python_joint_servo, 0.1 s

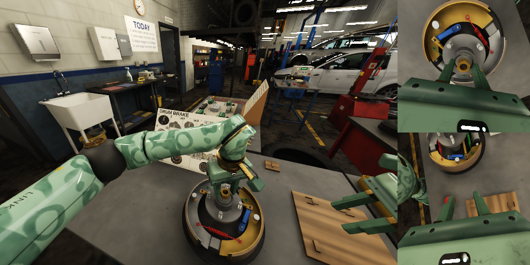R joints 122 105 -105 131 -92 90 -70, 325 -341 1069, 20 53 -82, 94 -35 0, 44. L joints 93 -1 -81 87 -137 122 61, 415 -80 1031, 1 -1 -100, -25 97 -1, 42. Torso joints 335. Base. Head 0 31. Camera 157 0 1395, 86 0 -51, 0 -100 0
right.servo_j([2.134, 1.837, -1.835, 2.280, -1.608, 1.579, -1.227])
right.gripper.move(0.044)
left.servo_j([1.624, -0.026, -1.414, 1.524, -2.392, 2.132, 1.059])
left.gripper.move(0.042)
torso.move(0.335)
base.move(0.000, 0.000, 0.000)
head.move(0.002, 0.534)

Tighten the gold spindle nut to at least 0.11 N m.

left.servo_j([1.581, -0.038, -1.368, 1.523, -2.487, 2.210, 1.499])
